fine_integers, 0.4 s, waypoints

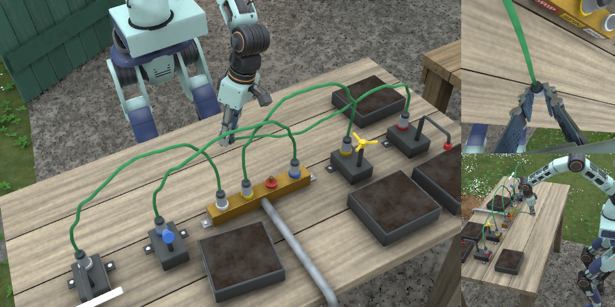R 577 6 83, -7 -26 -96, 59 -79 17, 23. Base. Camera 1409 -306 900, -66 25 -71, 43 90 -9
57658,574,8254,27620,8897,-2244,2258,0,0,0

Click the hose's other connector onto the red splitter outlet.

64736,1891,10587,29284,5963,4124,79,0,-2,0
